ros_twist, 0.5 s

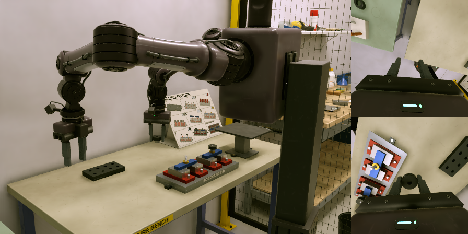R 518 -123 1025, 0 0 -100, 91 41 0, 40. L 462 392 1108, 0 0 -100, 0 -100 0, 48. Base. Camera -318 1093 1500, 51 -83 -25, -85 -53 1

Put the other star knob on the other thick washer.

right_twist: {linear: {x: -0.068, y: -0.016, z: -0.009}, angular: {x: -0.01, y: 0.00, z: 1.89}}
right_gripper: {position: 0.031}
left_twist: {linear: {x: 0.000, y: 0.000, z: 0.000}, angular: {x: 0.00, y: 0.00, z: 0.00}}
left_gripper: {position: 0.048}
cmd_vel: {linear: {x: 0.000, y: 0.000}, angular: {z: 0.000}}
